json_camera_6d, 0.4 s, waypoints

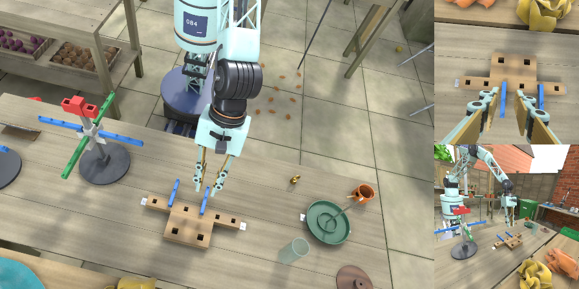R -29 119 797, -21 77 60, -95 -30 4, 31. Base. Camera 1679, 12 -54 -83
{"arm": {"position": [-0.029, 0.119, 0.797], "rotation": [-0.214, 0.560, -0.801, -0.953, -0.300, 0.045], "gripper": 0.031}, "base": [0.000, 0.000, 0.000]}

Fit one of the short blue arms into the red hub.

{"arm": {"position": [-0.037, 0.168, 0.850], "rotation": [-0.157, 0.574, -0.804, -0.971, -0.239, 0.019], "gripper": 0.031}, "base": [0.000, 0.000, 0.000]}
